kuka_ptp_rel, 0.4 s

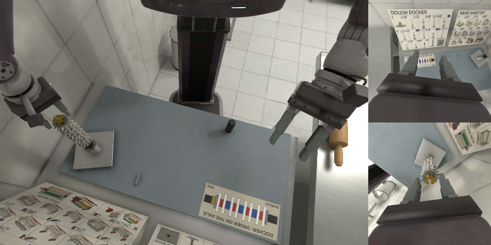R joints 31 36 38 65 0 40 104, 454 -431 318, 0 -1 -100, 70 -71 1, 47. L joints 6 8 51 86 102 27 48, 560 142 438, 63 -37 -68, -53 -85 -2, 53. Torso joints 924. Base. Camera 708 -70 849, -42 -1 -91, -3 100 1

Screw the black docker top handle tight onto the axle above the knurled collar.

R: PTP_REL {A1 -3.82, A2 -8.06, A3 2.36, A4 7.21, A5 0.38, A6 -1.39, A7 -19.71}
L: PTP_REL {A1 -0.01, A2 0.15, A3 -0.12, A4 -0.06, A5 -0.11, A6 -0.03, A7 0.13}
